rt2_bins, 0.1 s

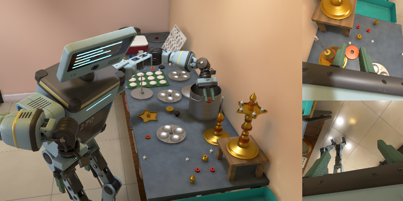R 373 -374 383, 0 0 -100, 0 -100 0, 110. L 499 519 280, 50 -54 -68, -74 -67 -1, 30. Base. Camera 994 -837 1169, -46 71 -54, 84 55 0

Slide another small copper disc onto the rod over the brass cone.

0 128 128 128 128 128 128 0 135 142 133 128 129 131 255 128 128 128
